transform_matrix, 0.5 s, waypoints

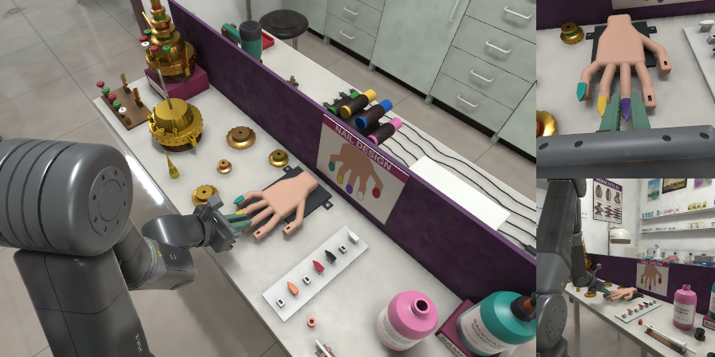R 507 147 62, 76 -20 -62, -25 -97 0, 12. Base. Camera 216 -161 792, 47 37 -80, 59 -81 -3
matrix: 0.596 -0.253 0.762 0.507 -0.154 -0.967 -0.201 0.147 0.788 0.002 -0.616 0.062; gripper: 0.012
base: 0.000 0.000 0.000

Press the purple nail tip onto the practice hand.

matrix: 0.598 -0.254 0.760 0.508 -0.154 -0.967 -0.202 0.146 0.786 0.004 -0.618 0.053; gripper: 0.000
